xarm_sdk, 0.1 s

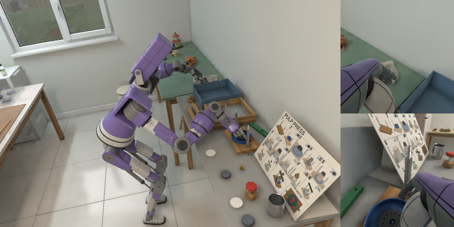R 655 -138 67, 51 20 -84, 37 -93 0, 55, tips 15 -1 124, 15 95 126, 6 43 74, -10 40 66. L 455 520 142, 60 -22 -77, -35 -94 0, 96, tips 15 12 123, 21 -106 124, 4 -106 125, -13 -107 122. Base. Camera 396 -1320 998, -10 84 -54, 99 4 -12
right.set_servo_cartesian([654.6, -137.6, 66.8, 179.9, -33.1, 21.7])
right.set_gripper_position(491)
right.move_thumb(14.9, -1.2, 124.4)
right.move_index(14.8, 95.1, 125.6)
right.move_middle(6.1, 43.4, 73.9)
right.move_ring(-9.9, 39.9, 65.9)
left.set_servo_cartesian([455.3, 519.6, 141.6, 179.9, -40.0, -20.1])
left.set_gripper_position(850)
left.move_thumb(15.1, 12.0, 123.1)
left.move_index(21.1, -105.7, 124.2)
left.move_middle(4.0, -106.2, 125.3)
left.move_ring(-12.5, -106.9, 121.6)
base.move(0.0, 0.0, 0.0)

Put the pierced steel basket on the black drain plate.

right.set_servo_cartesian([628.8, -167.7, 100.9, 179.5, -34.0, 19.9])
right.set_gripper_position(530)
right.move_thumb(14.9, -4.4, 124.3)
right.move_index(14.8, 97.7, 125.6)
right.move_middle(6.1, 43.4, 74.1)
right.move_ring(-9.9, 39.9, 66.0)
left.set_servo_cartesian([455.0, 519.7, 141.8, 180.0, -39.9, -20.2])
left.move_index(21.1, -105.6, 124.2)
left.move_middle(3.9, -106.2, 125.3)
